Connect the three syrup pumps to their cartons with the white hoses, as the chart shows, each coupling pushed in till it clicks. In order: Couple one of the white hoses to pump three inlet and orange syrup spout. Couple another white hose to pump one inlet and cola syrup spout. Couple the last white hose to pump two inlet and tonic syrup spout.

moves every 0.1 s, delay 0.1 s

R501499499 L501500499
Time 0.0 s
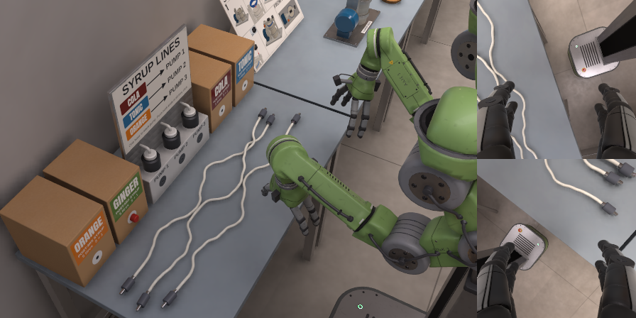C547 R581766537477597490482506598126t518426647i518574647m482574647r482426647e636734485 L533766454511597521565509424126t518574647i518426647m482426647r482574647e588725399

hold
Re499506502 Le500499500
R500500500
hold
L500499500
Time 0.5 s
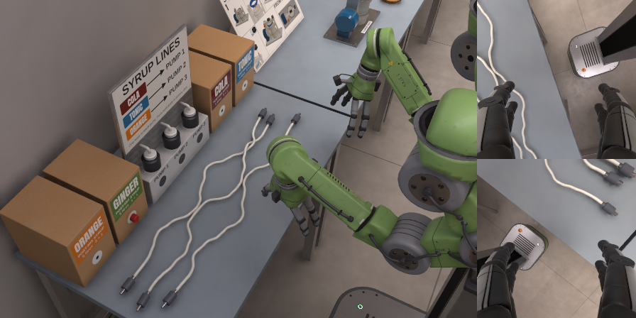C547 R581766537477597490482506598126t518426647i518574647m482574647r482426647e636736486 L533766454511597521565509424126t518574647i518426647m482426647r482574647e588725399

R501500499
hold
hold
hold
B506499500
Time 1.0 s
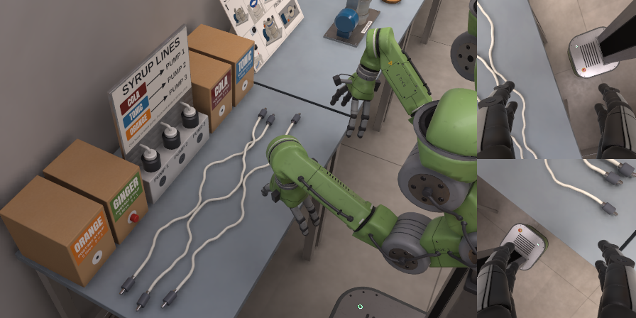C547 R581766537477597490482506598126t518426647i518574647m482574647r482426647e636736485 L533766454511597521565509424126t518574647i518426647m482426647r482574647e588725399

B517497501
B531495501
B542494501
B549493501
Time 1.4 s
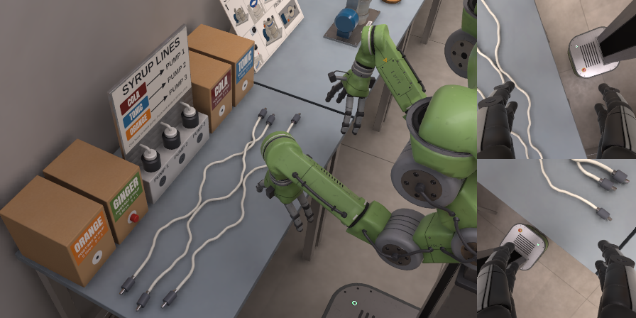C547 R573765543477597490482505598126t518426647i518574647m482574647r482426647e627736492 L526765459510597521565510424126t518574647i518426647m482426647r482574647e580725406

B550492502
B546493502
B537494502
B524496501
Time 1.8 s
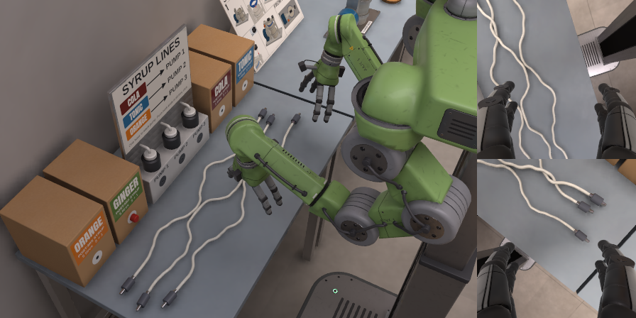C547 R555766556478597489482506598126t518426647i518574647m482574647r482426647e612736504 L508766472511597521565509425126t518574647i518426647m482426647r482574647e565725417

hold
hold
hold
hold
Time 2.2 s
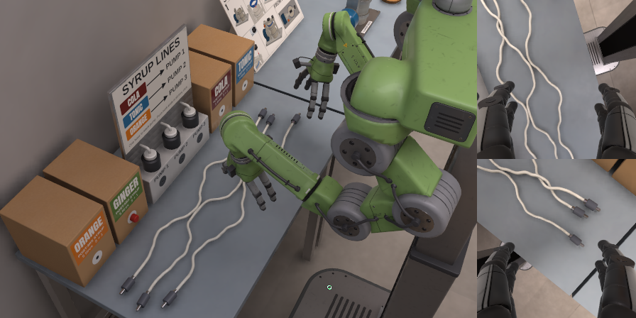C547 R556765556477597490482506598126t518426647i518574647m482574647r482426647e610736505 L508765472510597521565510425126t518574647i518426647m482426647r482574647e564725418

hold
hold
hold
hold
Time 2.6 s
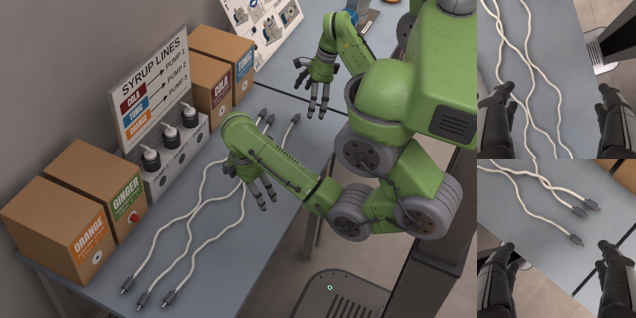C547 R554766557477597490482506598126t518426647i518574647m482574647r482426647e610736506 L507766473511597521565509425126t518574647i518426647m482426647r482574647e563725419

hold
hold
Le499503501
hold
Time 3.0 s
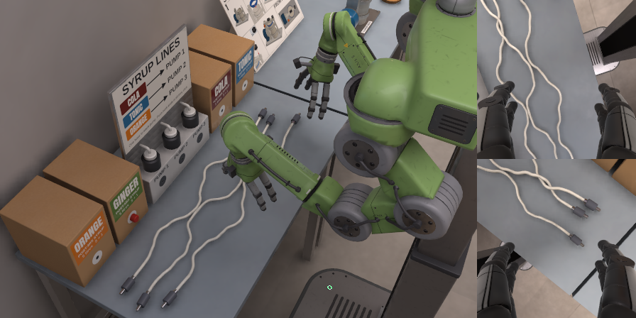C547 R555766557477597490482506598126t518426647i518574647m482574647r482426647e610736505 L508766473510597521565509425126t518574647i518426647m482426647r482574647e563725419

hold
R496499501502497500500t500501500i500499500m500499500r500501500 L492499494500499501500t500499500i500501500m500501500r500499500
R492500502503493500500t500507500i500494500m500494500r500506500 L483500487499498502500t500493500i500507500m500507500r500493500
R487500504506489500500t500512500i500488500m500488500r500512500 L473500479499496503500t500488500i500512500m500512500r500488500
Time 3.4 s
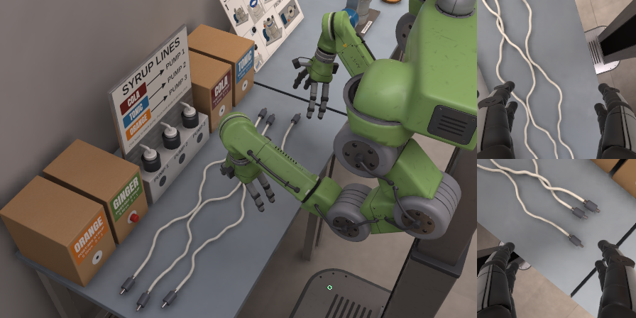C547 R553766557478597491477504597126t518428647i518572647m482572647r482428647e609736506 L504766470509597521566510425126t518572647i518428647m482428647r482572647e562725419

R483500505508486501500t500511500i500489500m500489500r500511500 L465501473498494505500t500489500i500512500m500512500r500488500
R481501505512482501500t500509499i500489499m500489499r500511499 L460502470498493508500t500491500i500511500m500511500r500489500
R500500499500500500500t500506500i500489500m500489500r500511500 L500500499500500500500t500494500i500511500m500511500r500489500
R509499497t500505500i500489500m500489500r500511500 L518498512t500495500i500511500m500511500r500489500
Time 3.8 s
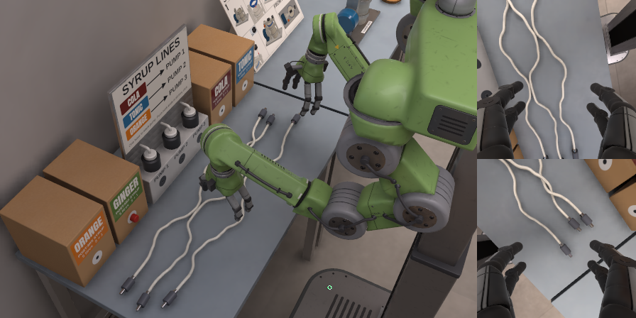C547 R548766559479598496463496593100t518441646i518557647m482557647r482443647e607737508 L493766463504598520570512429100t518559647i518443647m482443647r482557647e559726420

Rt500505500i500488500m500488500r500512500 Lt500495500i500511500m500511500r500489500
Rt500506500i500489500m500489500r500511500 Lt500493500i500511500m500511500r500489500
Rt500508500i500489500m500489500r500511500 Lt500492500i500511500m500511500r500489500
Rt500509500i500490500m500490500r500510500 Lt500492500i500511500m500511500r500489500
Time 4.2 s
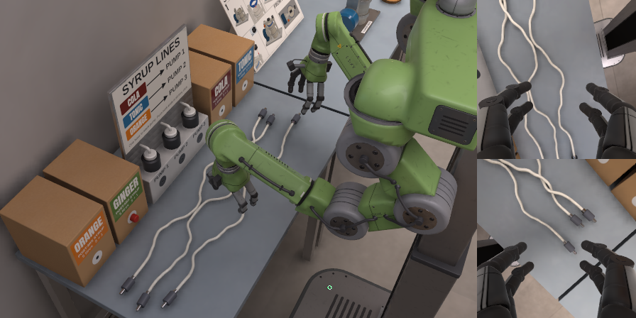C547 R550766558478597494468499595080t518448647i518544647m482544647r482456647e608737508 L497766465505598520569511428080t518551647i518456647m482456647r482544647e560726420

Rt500509500i500495500m500495500r500505500 Lt500491500i500505500m500505500r500495500
Rt500509500i500496500m500496500r500504500 Lt500491500i500504500m500504500r500496500
R501499499t500509500 Lt500491500
Rt500502500i500490499m500490499r500510499 Lt500499500i500509499m500509499r500491499
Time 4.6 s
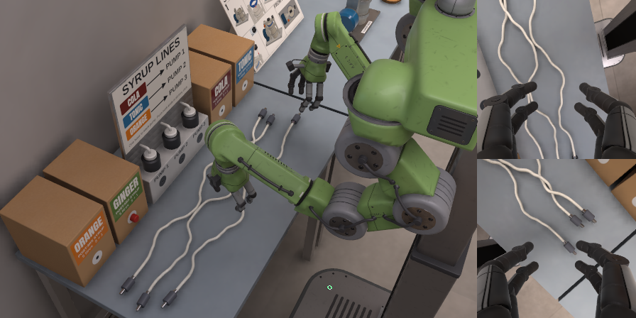C547 R550766558478597494468499595062t518460647i518538647m482538647r482462647e608737508 L497766465506598520569511428063t518541647i518462647m482462647r482538647e560726420

Rt500513498i500476495m500476495r500524495 Lt500488498i500523495m500523495r500477495
R500499500501499500500t500504499i500496499m500496499r500504499 L495499500t500496499i500504499m500504499r500496499
R497499501501498500500t500501500i500507501m500507501r500493501 L485500502500499501500t500498500i500494501m500494501r500506501
R494500502502495500500 L471500504500498502500
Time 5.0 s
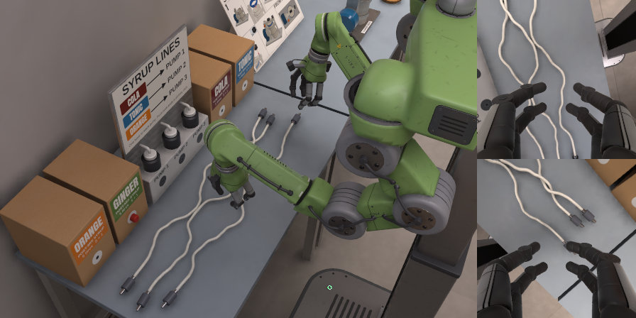C547 R549766559478597494467498594046t518466646i518528645m482528645r482472645e607737508 L494766466505598520569511428047t518534646i518471645m482471645r482529645e558726421

R491500503504493500500 L457500504499497502500
R487501503507490501500 L448500497499496504500
R484501504509486501500 L445501486498495508500e470498508
R483502505512482501500 L450502473498493511500i500499500m500499500r500501500
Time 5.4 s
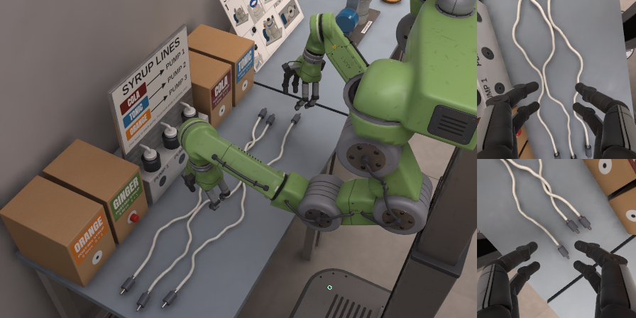C547 R544767560478598500454490588057t518463647i518537647m482537647r482463647e606738510 L474767464499598518572513432057t518537647i518464647m482464647r482536647e544725426

R483503505513480501500 L457503461497492513500
R481506504514480501500 L464506453496492514500
R479509506514480501500 L467509449495492514500
R477513507514480500500 L469514449495492514500
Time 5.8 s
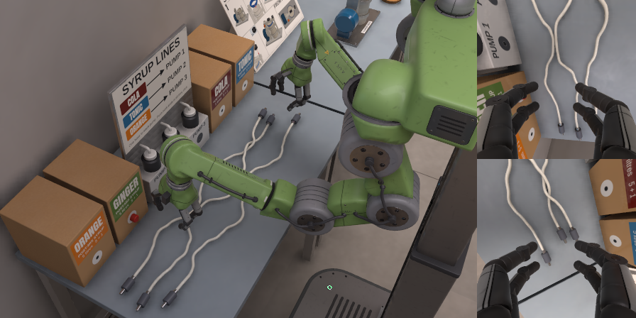C547 R536769563476596512431475568057t518463647i518537647m482537647r482463647e604741511 L458769447481597513576523439057t518537647i518463647m482463647r482537647e542729424

R475517508513481500500 L469518451494492514500
R475521509511482500500 L468522456494493511500e499509494
R477524508508485500500e493503504 L469524462496494507500
R481522506505488499500 L473521470497495503500
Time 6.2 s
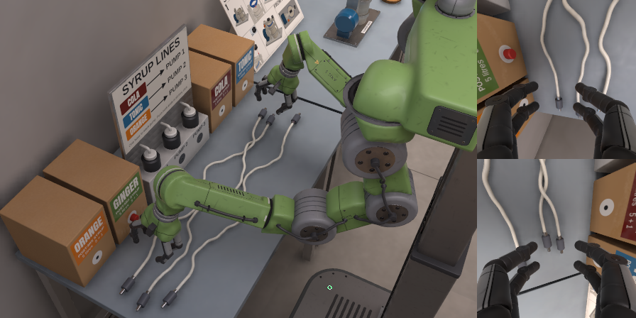C547 R525778567473594520417467544057t518463647i518537647m482537647r482463647e601744512 L444778429467594504578529445057t518537647i518463647m482463647r482537647e540732421

R487516504503492500500 L480516478498496502500
R494510503501495500500 L488510487
R499504501
hold
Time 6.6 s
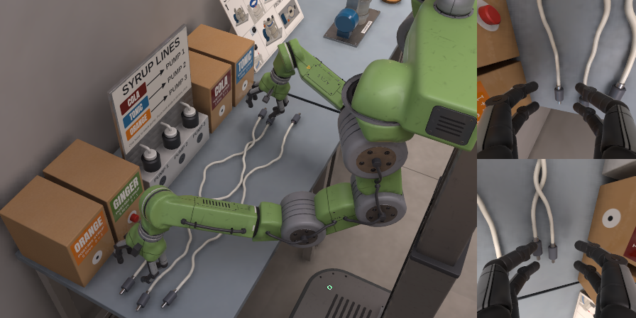C547 R521782568473594520413467536057t518463647i518537647m482537647r482463647e599744513 L438783422466594501579529447057t518537647i518463647m482463647r482537647e536733420

R502500500500500501500
hold
hold
hold
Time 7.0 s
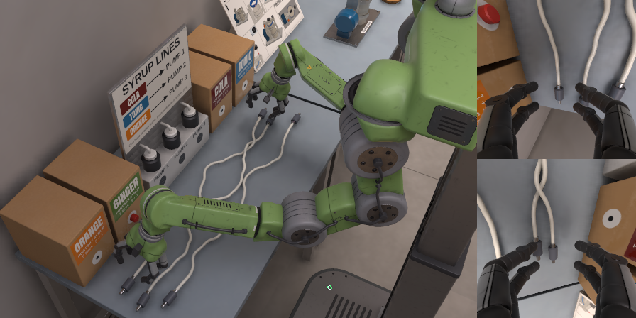C547 R521783568472594520413466536057t518463647i518537647m482537647r482463647e600744513 L438783422466594501579530447057t518537647i518463647m482463647r482537647e536733420

hold
R502499500
hold
hold
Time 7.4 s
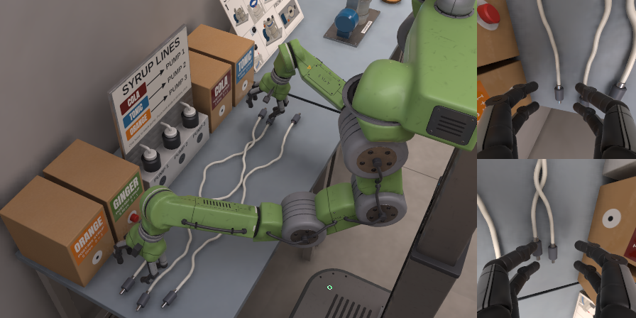C547 R521783568472594520413466536057t518463647i518537647m482537647r482463647e600744513 L438783422466594501579530447057t518537647i518463647m482463647r482537647e536733420

R501499500
hold
R500500500500500499500t500503500i500497500m500497500r500503500 L500500500500500499500t500497500i500503500m500503500r500497500
R499502499499500497500t500508500i500491500m500491500r500509500 L499502500500499497500t500495500i500505500m500505500r500495500
R497504497497501495500t500512500i500488500m500488500r500512500 L498504499499499494500t500495500i500505500m500505500r500495500
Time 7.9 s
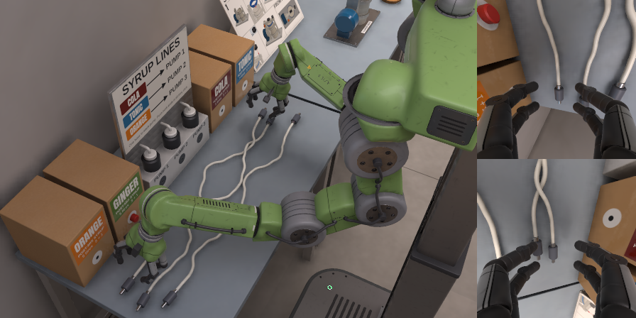C547 R521783568474594519412468536052t518466647i518534647m482534647r482466647e599744513 L438783422467595501580528447053t518534647i518465647m482465647r482535647e535733420

R495506496496501493500t500512500i500488500m500488500r500512500 L496506499498499493500t500495500i500505500m500505500r500495500
R495506497496500492500t500512500i500487500m500487500r500513500 L496506500499499492500t500495500i500505500m500505500r500495500
R495506497496500492500t500504499i500494498m500494498r500506498 L497506500499499492500t500498500i500502500m500502500r500498500
R496505497496501493500t500514495i500479492m500479492r500521492 L497505499499499492500t500491498i500514497m500514497r500486497
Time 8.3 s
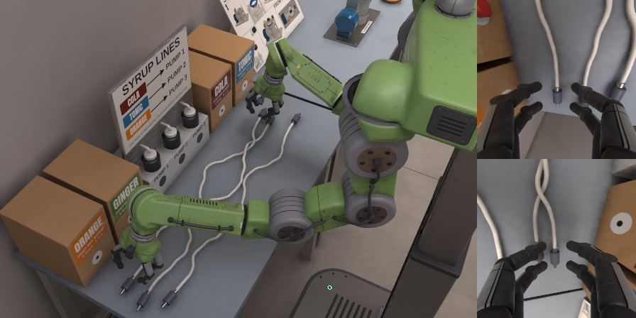C547 R519786567484598514410480538024t518480646i518520647m482520647r482480647e592742517 L436786422478598499583518448043t518529647i518470647m482470647r482530647e527730420

R496505497496501493500t500503500i500496500m500496500r500504500 L497505499499499492500t500498500i500503500m500503500r500497500
R496505497497500493500t500508498i500489497m500489497r500511497 L497505499499498492500t500492499i500510498m500510498r500490498
R496506497496500493500t500515494i500480491m500480491r500520491 L497505500498498493500t500503501i500496501m500496501r500504501
R497507497496501493500t500500501i500500501m500500501r500500501 L498506500498499493500
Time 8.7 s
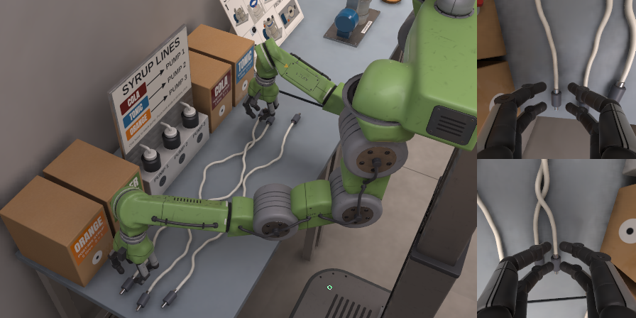C547 R517788565494599509409491540001t518490643i518507642m482507642r482493642e586740520 L435789422489599497586508450029t518523646i518478646m482478646r482522646e519726421

R497507498497501493500t500494503i500510504m500510504r500491504 L498506500499499493500
R498507498497500494500 L499506499499499494500
R499507498i500508503 L500506499
R500507498m500503501r500497501 L500507500500500499500
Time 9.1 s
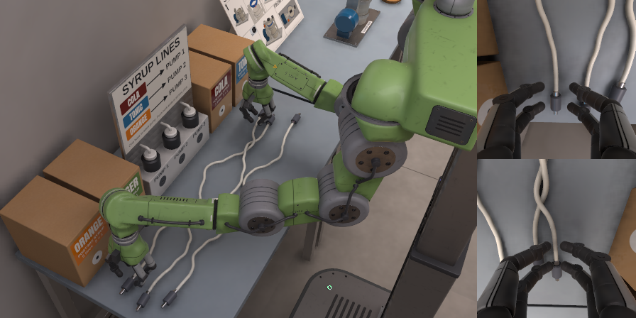C547 R516792564502600505409500541015t518484646i518515646m482516646r482485646e581738522 L434792422497600495587500451038t518527647i518473646m482473646r482527646e513724421

R501507499 L501507500
R501507500 L501507500t500497500i500502500m500502500r500498500
R501508500 L500507500t500495500i500505500m500505500r500495500
R500508500t500497500i500503500m500503500r500496500 L500507500t500495500
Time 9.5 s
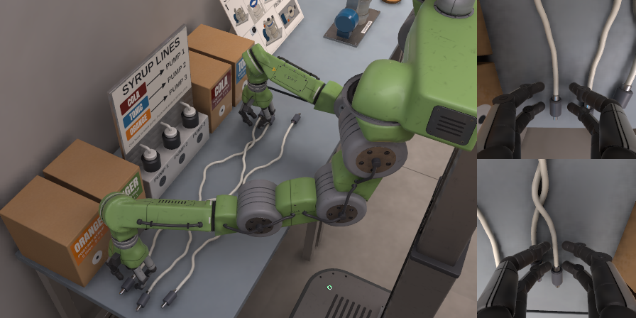C547 R516795564502600505409500541017t518484646i518516647m482517646r482484646e581739522 L434795422498600495587500451034t518525647i518475646m482475646r482525646e512725421

R501505501t500494500i500506500m500505500r500493500 L501505500t500495500i500505500m500505500r500495500
R502502501i500505500r500492500 Lt500495500i500505500m500505500r500495500
R503502502r500492501 Lt500495500m500505500r500495500
R503502504 L502501500t500495500i500505500m500505500r500495500
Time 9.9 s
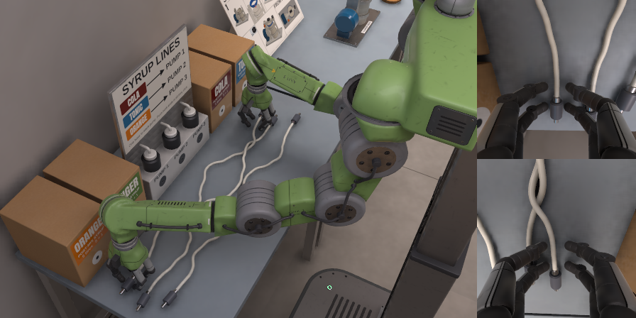C547 R516796565502600505409500540027t518478646i518521647m482521646r482479646e581739523 L434796422498600496587500451023t518519647i518480646m482481646r482519646e512725421

R506501510 Lt500495500i500505500m500505500r500495500
R509501515t500502500i500497500m500497500r500500501 Lt500495500m500501500r500499500
R508501514t500504500i500495500m500495500r500505500 Lt500495500i500505500m500499500
R505501508t500504500 Lt500495500i500505500
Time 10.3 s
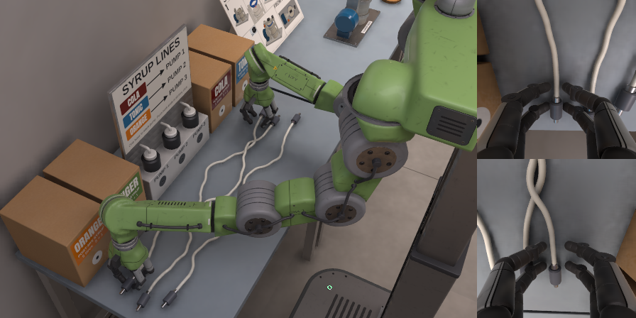C547 R518796569502600505409500541023t518480646i518519646m482520647r482477647e582739524 L434796422498600495587500451013t518514647i518485646m482482647r482518647e512725421

Rt500504500i500496500m500495500r500506499 Lt500495500
Rt500504500i500496500m500495500r500506499 Lt500495500i500505500
R501500500t500504500m500495500r500505500 Lt500495500i500505500m500501500
Rt500504500i500496500m500500499r500501500 Lt500494500
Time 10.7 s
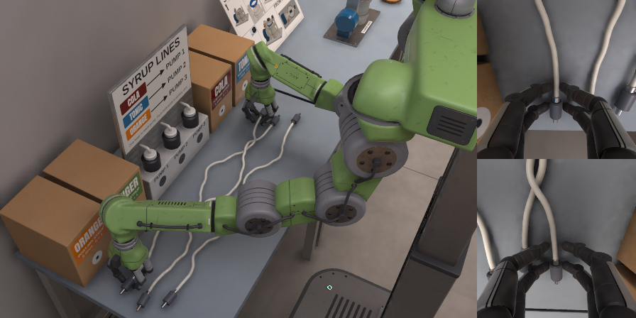C547 R519796570502600505409500540014t518484646i518514646m482516647r482481647e582739524 L434796422498600496587500451006t518511647i518488647m482481647r482518647e512725421

Rt500504500i500496500m500500499 Lt500493499i500507499
Rt500504500i500496500r500500499 Lt500496498i500504498m500503499r500498499
Rt500504500i500496500 Lt500484492i500522490m500520492r500480492
Rt500504500i500496500 Lt500473484i500537477m500536481r500465481
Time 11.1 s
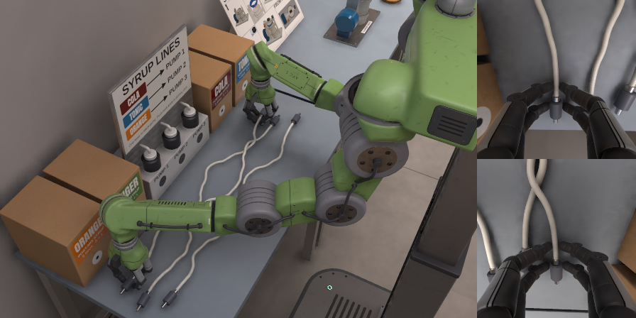C547 R519796570502600505409500540006t518488646i518510646m482517647r482481647e581739525 L434796422498600496587500450005t518510648i518489647m482483646r482517646e512725421

Rt500504500i500496500 Lt500466477i500545466m500544471r500456471
Rt500505500i500495500 Lt500466478i500545467m500543472r500457472
R501501500t500506500i500494500
Rt500502499i500497499r500501500
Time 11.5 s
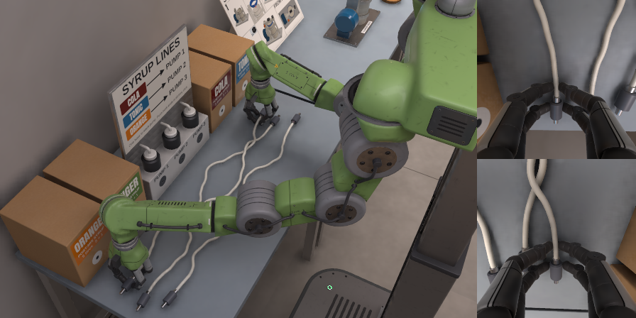C547 R518796570502600505409500540005t518489648i518510648m482517647r482481647e581739525 L434796422498600496587500450004t519509647i518489647m482485646r482515646e512725421

Rt500515493i500480490m500481493r500519493
Rt500527485i500464477m500465482r500535482
Rt500534478i500456466m500457471r500544472 Lt500467478
R501499499 L501500500
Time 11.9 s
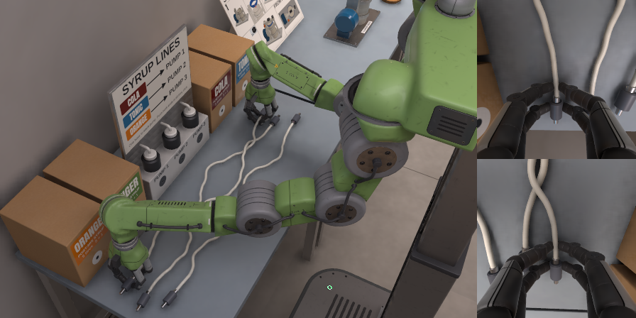C547 R518796570502600505409500540003t519490647i518509647m482514646r482483646e581739525 L434796422498600496587500450004t519509647i518489647m482485646r482515646e512725421

R500490497500496501500m500458472 L501490500499505500500
R498479494500491502500i500456467 L502480500498510500500
R497473488501485504500 L503473499496514501500
R496474483502482506500 L506474497494517502500
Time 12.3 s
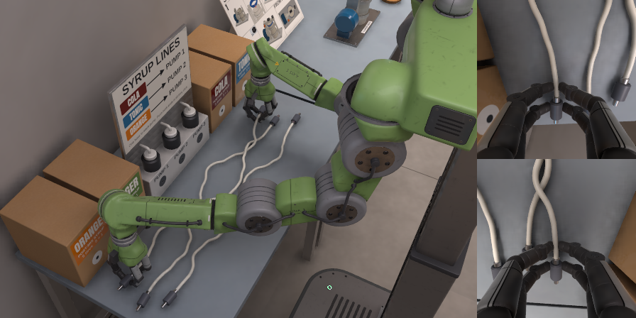C547 R517789568499600505404497529002t519491647i518509647m482514646r482483646e583738523 L434790422497600493580499440004t519509647i518489647m482485646r482515646e514723422

R495479477504479509500 L508479496492521505500
R494485474505477512500 L508485496491523507500
R494490472506475513500 L508489496490523508500
R493491472506475513500 L507490496490523508500
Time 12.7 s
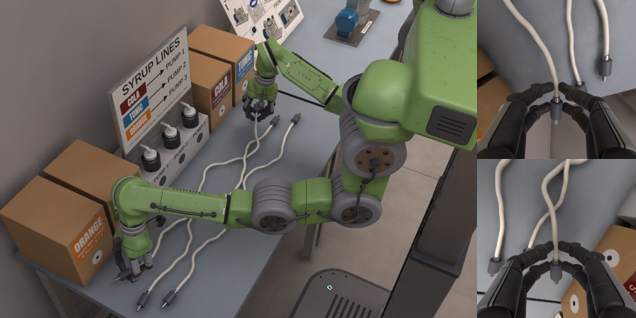C547 R514782558481598509402481497002t519491647i518509647m482514646r482483646e592741516 L436783420484597484558496419004t519509647i518489647m482485646r482516646e523725423

R491493472506476513500 L507492497491524508500
R490494473505476512500 L505494498491524507500
R487496474504476509500 L502496499491523504500e516502500
R484497476502476505500e504500497 L499498499490523499500e506496501
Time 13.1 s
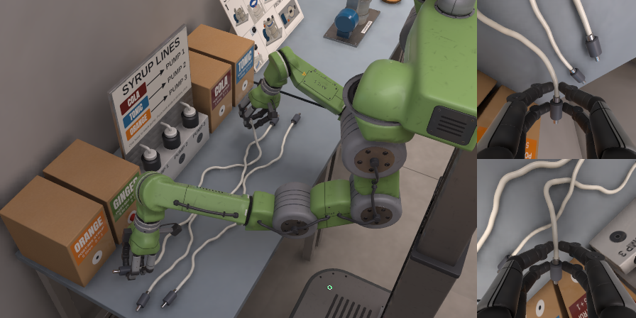C547 R509780546463593506413468462002t519491647i518509647m482514646r482483646e600743511 L438780418469593480529489405004t519509647i518489647m482485646r482516646e533728423

R480500477500475501500 L495499501490523494500
R477503479499475497500 L491503504490524490500
R474504480499475495500 L488503506490524489500
R474505481499476494500 L488505506490523488500
